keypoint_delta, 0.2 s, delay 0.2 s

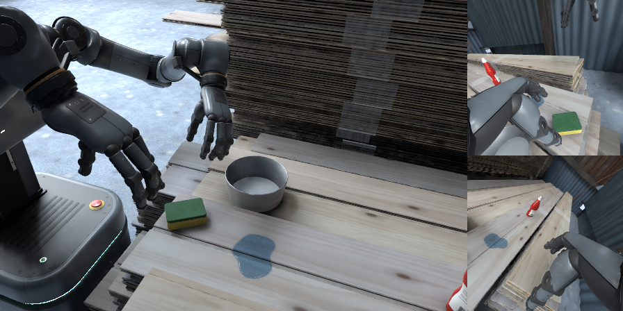R -164 353 433, 0 100 0, 94 0 -35, 96, tips 17 -13 122, 29 106 124, 6 107 125, -18 107 121. L -74 499 737, -35 89 -29, -50 8 86, 80, tips 17 1 124, 28 -94 125, 6 -95 125, -17 -96 121. Camera 1103, 1 58 81, 100 -1 0

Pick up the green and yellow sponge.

R500500500 L495562453487493507449472484t500501500i500500499m500499500r500500500
